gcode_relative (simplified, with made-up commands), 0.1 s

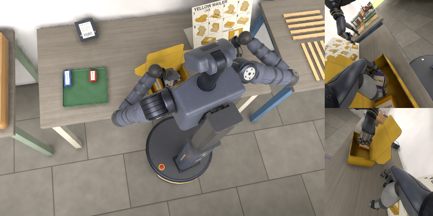R 302 -298 178, -2 0 -100, 56 83 -1, 49, tips 15 3 125, 15 90 126, 6 44 74, -10 40 66, -21 39 60. L 275 8 117, 0 0 -100, 6 100 0, 47, tips 14 -14 124, 21 -76 125, 4 -77 125, -13 -71 122, -27 -90 109. Base. Camera -282 426 1534, 29 -20 -94, -42 -90 6

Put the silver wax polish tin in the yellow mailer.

T1 G91 G1 X0.0 Y0.0 Z0.0 A0.0 B0.0 C0.0 S48.6
T2 G91 G1 X-0.2 Y-0.5 Z-16.3 A0.0 B0.0 C0.0 S32.8
